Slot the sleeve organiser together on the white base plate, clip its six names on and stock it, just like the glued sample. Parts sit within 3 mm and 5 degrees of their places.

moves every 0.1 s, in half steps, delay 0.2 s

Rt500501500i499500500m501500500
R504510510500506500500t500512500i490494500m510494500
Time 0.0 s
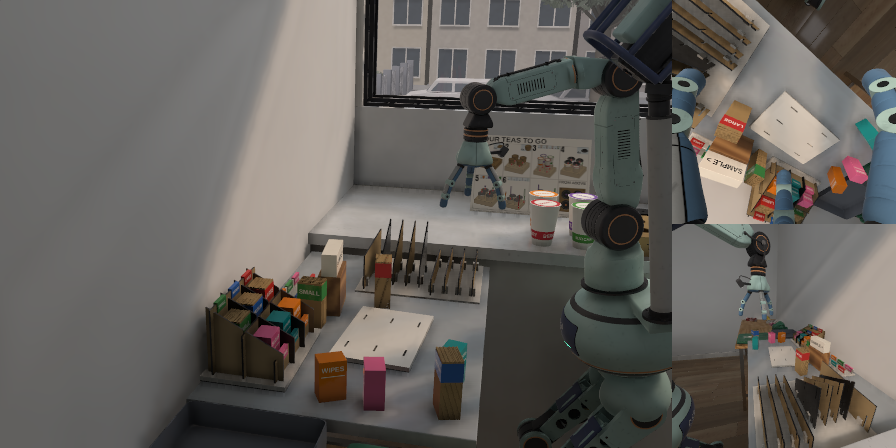C517 R587607668501600500491500400142t500418647i571541647m429541647e672530678

R508526525500516500500
R514548548500532502500t500510499i491495499m509495499
R519568568501550504500t500507499i491495499m509495499
R522576575501564504500t500506500i490494500m510495500
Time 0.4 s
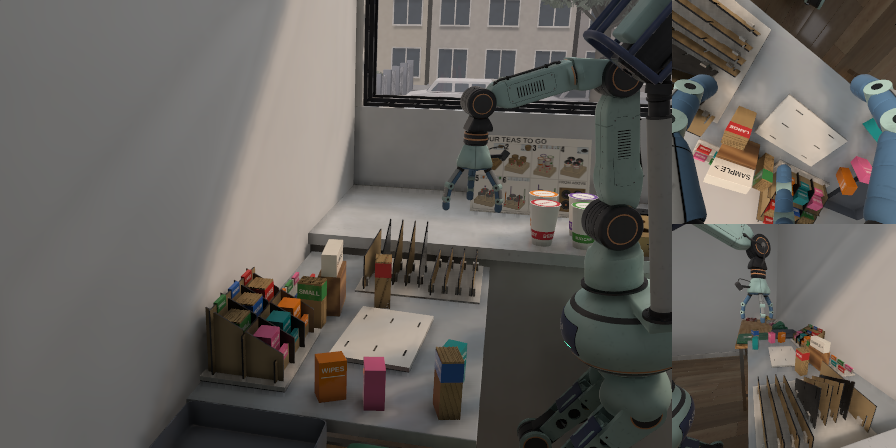C517 R588611672501600500483500401125t500429647i561535647m439535647e672530678

R522574573500570502500t500505500i490494500m510494500
R521568568500568502500t500506500i489494500m511494500
R519566566501570504500t500507500i490494500m510494500
R518564564501570504500t500508500i490494500m510494500
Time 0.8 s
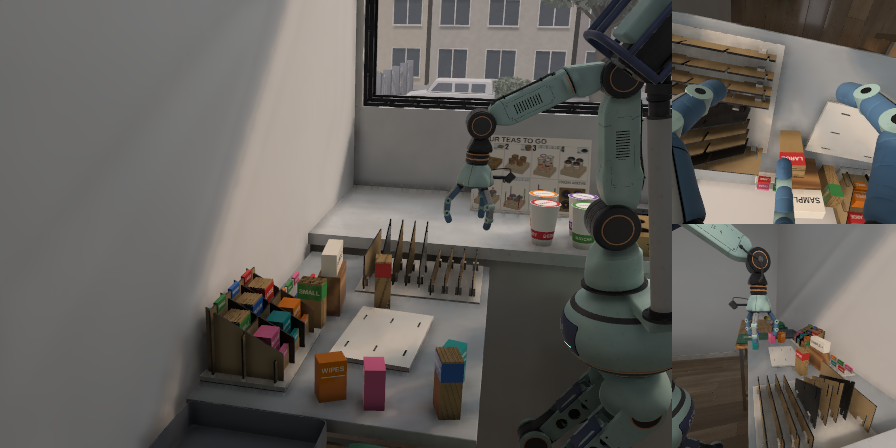C517 R592627688499600500440499420103t500437647i550529647m450529647e673530676

R521566566499570504500t500509500i490494500m510494500
R521568568499570504500t500509500i490494500m510494500
R521568568499568504500t500509500i490494500m510494500
R522572571499568504500t500511500i490494500m510494500
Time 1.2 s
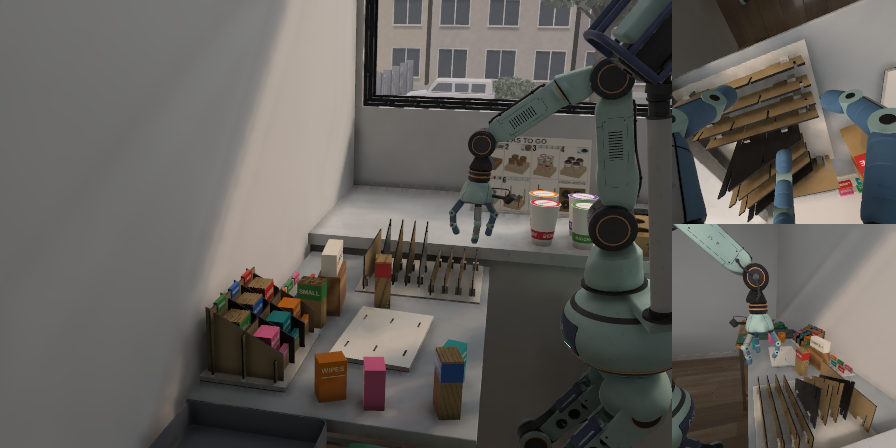C517 R597641702496600500408496461077t500447646i538522647m462522647e669530676

R523576577498568502500t500512500i489494500m510494500
R519568570498554502500t500512500i489494500m511494500
R517554552500536502500t500512500i490495500m510494500
R511532531500520502500t500512500i495497500m505497500
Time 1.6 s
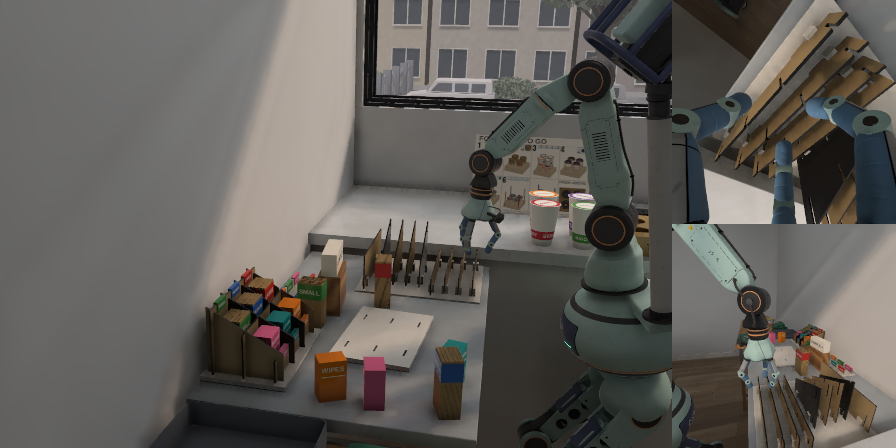C517 R601657717494600501401494511050t500461647i526515647m474515647e658532681

R504512512t500512500i497498500m504498500
Rt500502499i495497498m505497498
Rt500508496i486492493m514492493
Rt500503499i497498498m503498498
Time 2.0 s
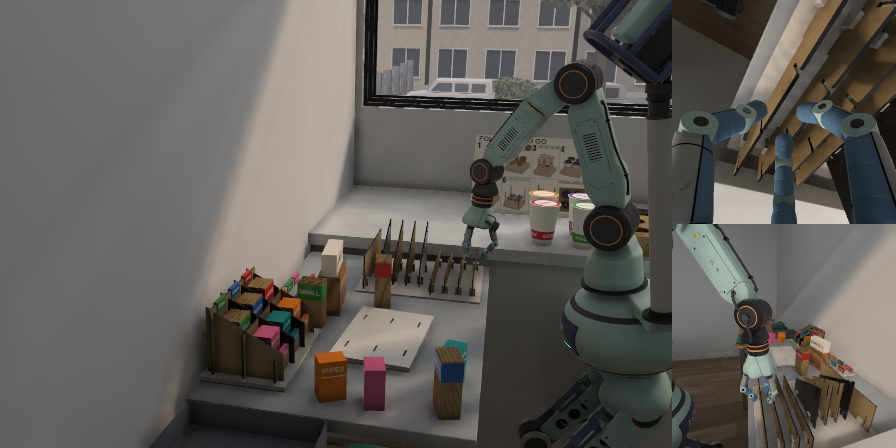C517 R603663723493600501403493524031t500474647i519511647m481511647e652534686

R500506498t500510498i493496497m508496497
R501514494500498498500t500512496i489494494m511494494
R501524494t500498501i504502502m496502502
R499534496t500494503i510506505m489506505
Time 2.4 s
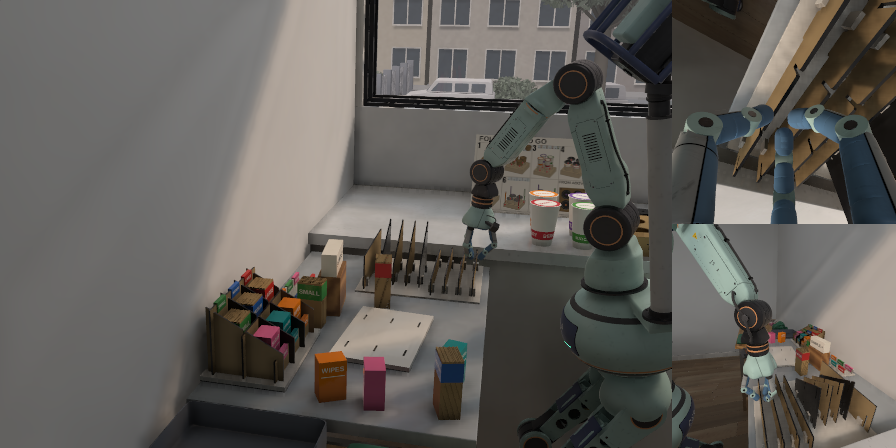C517 R603663723493600501403493523010t500483644i510506643m491506643e652535687

R500534500t500493504
R502526500
R502514500
hold
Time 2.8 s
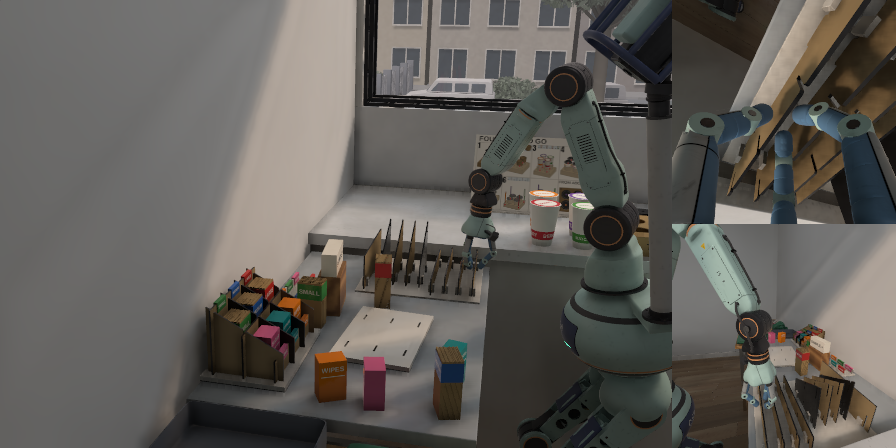C517 R603670722494600501403494523023t500479646i516509646m483509646e648537689

hold
Rt500501500i499499500m501500500
Rt500505500i496498500m504498500
hold
Rt500505500i496497500m504498500
Rt500505500i496497500m504497500
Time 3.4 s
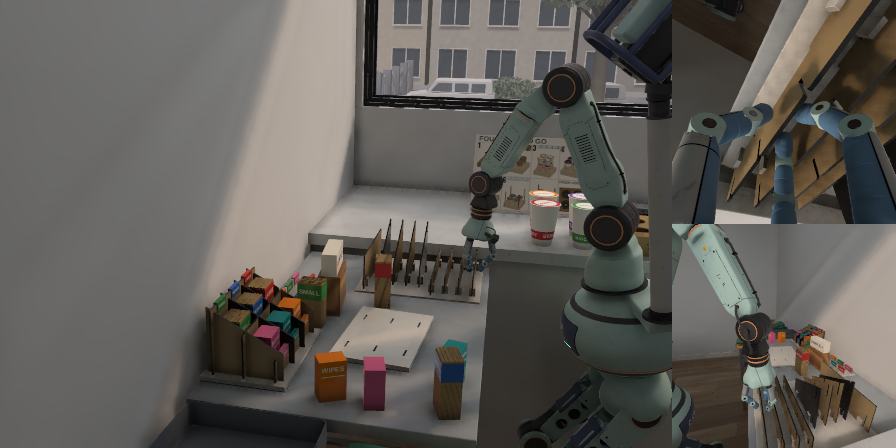C517 R603671722494600501403494522022t500481647i516509647m483510647e646537690

Rt500505500i496497500m504498500
Rt500505500i495498500m504497500
Rt500501500i495498500m505497500
Rt500499500i495497500m505497500
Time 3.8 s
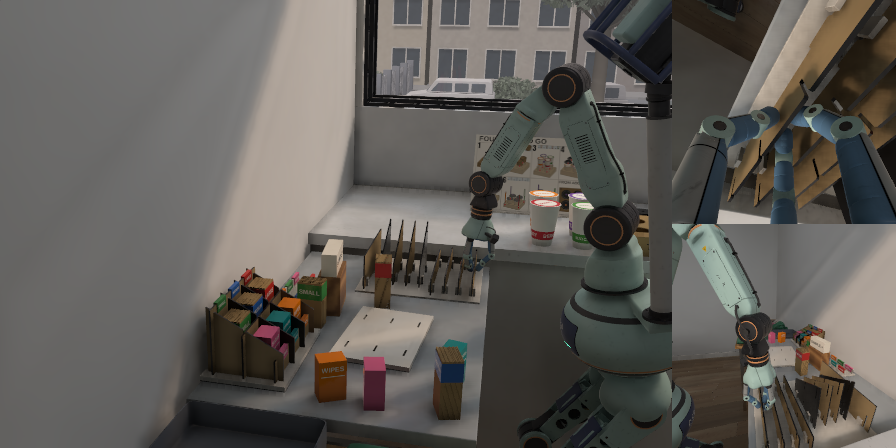C517 R603671722494600501403494522012t500487647i512507647m487507647e646537690

Ri495496499m500500499
Rt500507497i494496496m506496496
Rt500516492i484490488m517490488
Rt500523486i476485479m526485480
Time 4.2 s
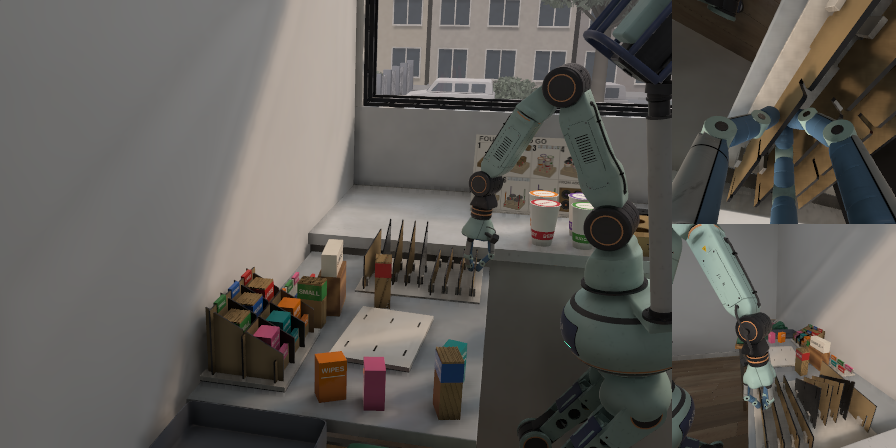C517 R603671722494600501403494522005t500487647i507505647m492505647e646537690

R500492500t500524485i475484477m526485478
R500482500i475485478m525485479
R500468500
R500456500
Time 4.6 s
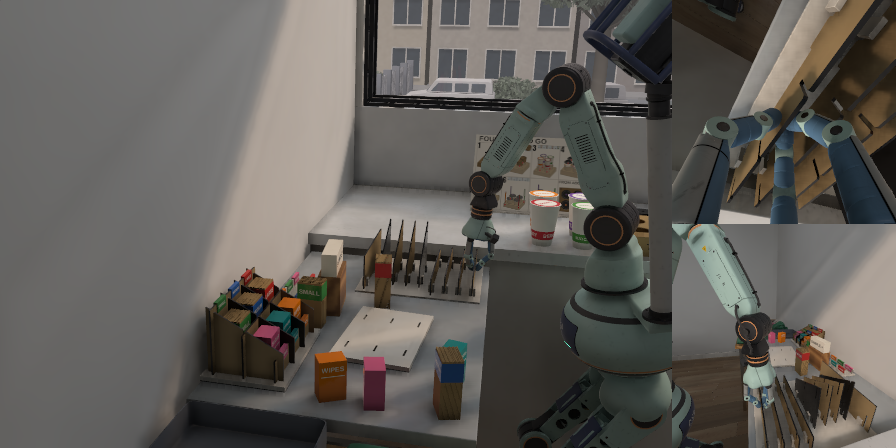C517 R604671722494600501403494522000t500490646i505504645m494504645e647537690

R498428498502488500500
R497396496502470498500
R485378482504454497500
R466380463504444497500
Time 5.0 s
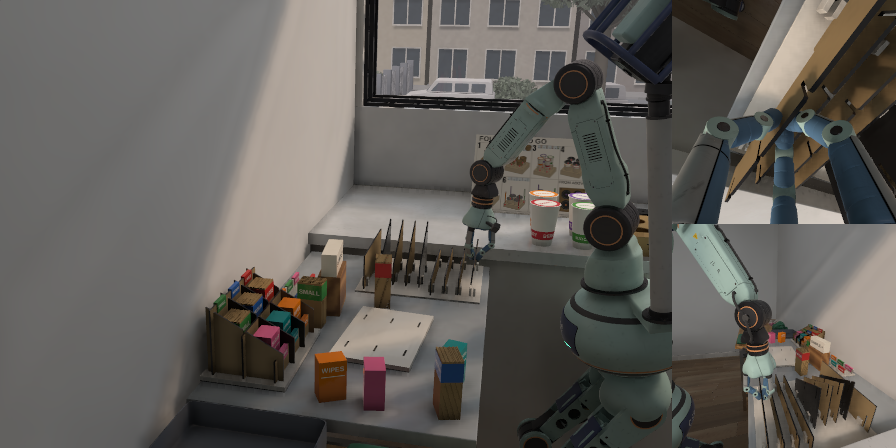C517 R603660722494600502402494519000t500490646i504504645m494504645e654534685

R442408441503436495500
R420446422501432496500
R409476413502430498500t500522486
R409494411502428498500
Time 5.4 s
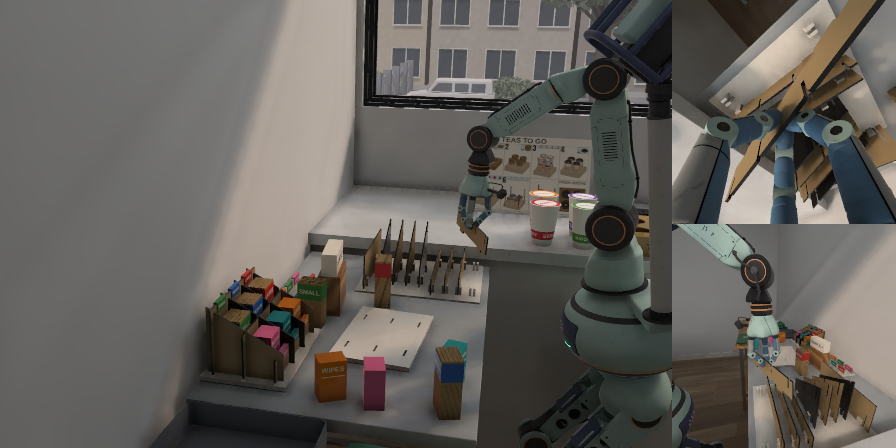C517 R598638717495600502401495486000t500490646i504504645m494504645e666531677

R413502415502428498500
R416504416500428498500
R420506420500430498500
R420506420500428498500
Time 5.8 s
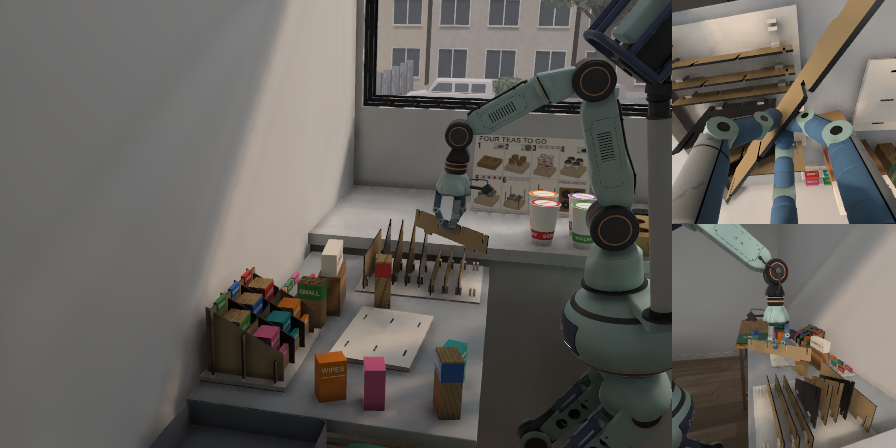C517 R577633696497600502426499433000t500490646i504504645m494504645e657533679

R420504420502428500500
R420504420502428500500
R420504422500430498500
R421504424500430498500
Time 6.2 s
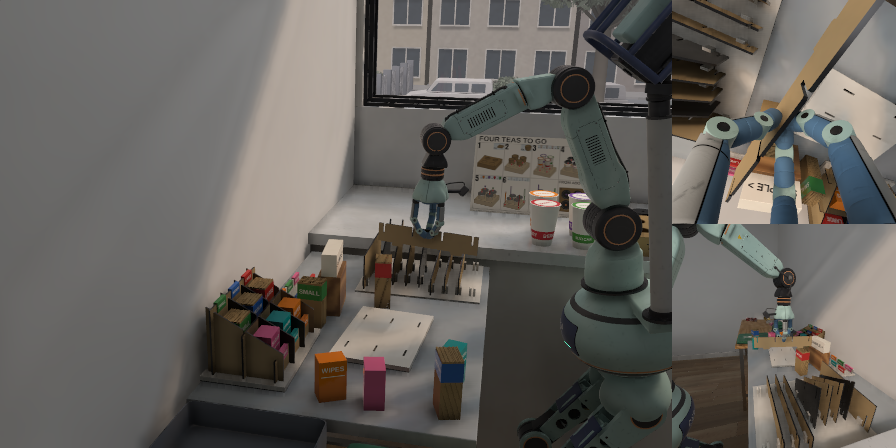C517 R560634679498600502470501405000t500490646i504504645m494504645e642538677

R420504422500430500500
R418504418500430500500
R416508416500430498500
R411514415500430498500
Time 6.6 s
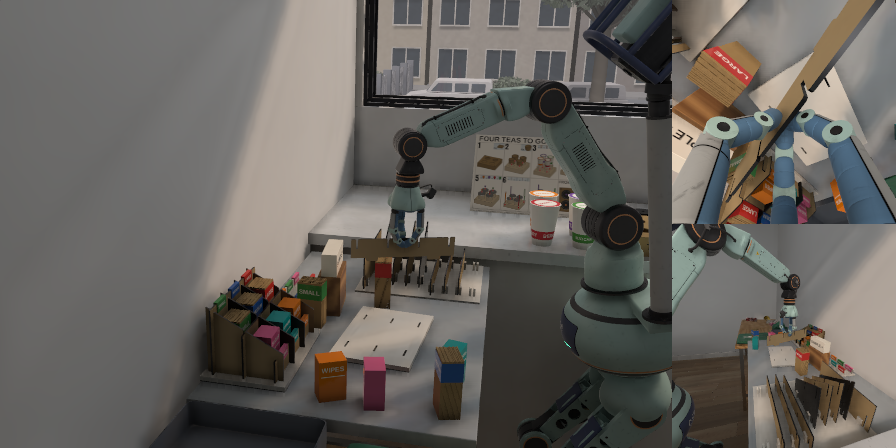C517 R543634662499600501522502403000t500490646i504504645m494504645e627547672

R416536418498430500500
R423568423498430500500
R442598444498436500500
R467618471498444500500
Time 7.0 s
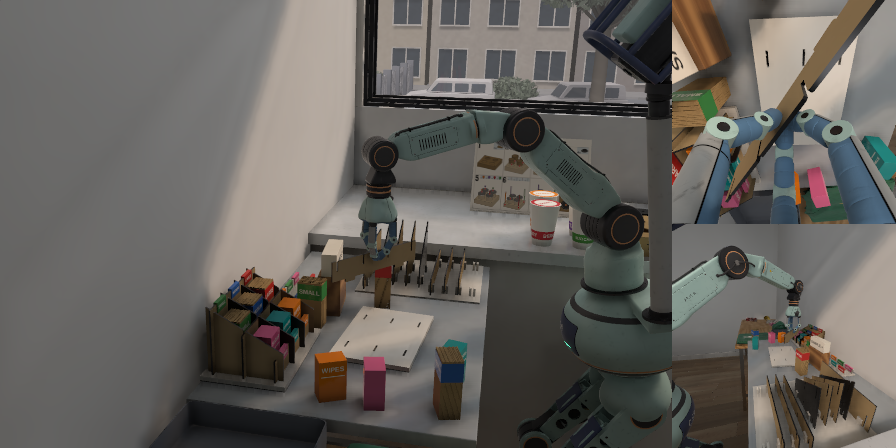C517 R527637647501600501563501423000t500490646i504504645m494504645e609564663

R486610490498456500500
R496582499498470502500
R498548500500484502500
R500518500
